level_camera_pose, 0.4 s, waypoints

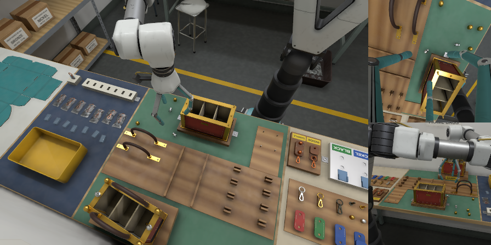R -68 587 398, 1 100 0, 54 0 84, 91, tips 0 -52 199, 45 26 199, -45 26 199. Base. Camera 740, -3 86 52, 100 4 0
R483647350501600500554500584091t500500500i500500500m500500500 B500500500

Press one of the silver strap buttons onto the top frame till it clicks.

R480672349500600500564500577054t500520500i483490500m517490500
